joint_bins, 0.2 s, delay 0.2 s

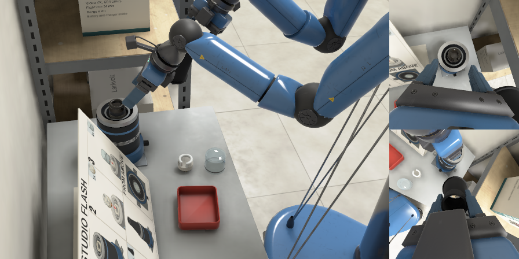R joints -16 9 124 -1 -100 -50, 535 -88 297, 53 13 -84, 79 -45 43, 52. L joints -21 22 89 -8 -77 -167, 656 31 221, 57 -7 -82, -12 -99 0, 74. Torso joints 741. Camera 446 1050 1029, 4 -74 -67, -100 -8 3

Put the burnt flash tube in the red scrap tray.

128 128 128 128 128 128 117 129 134 105 128 145 131 200 128
